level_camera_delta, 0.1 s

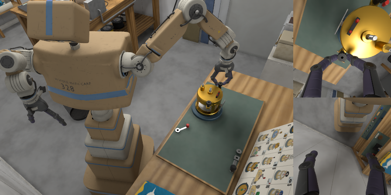R -483 714 544, 0 100 0, 99 0 -16, 126, tips 0 -74 146, 0 74 147. L 328 829 834, 1 100 0, -100 1 1, 19, tips 0 18 146, 0 -18 146. Base. Camera 999, -6 74 67, 100 8 0

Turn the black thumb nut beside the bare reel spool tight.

R500500500 L500500500500501500484t500481491i500526487
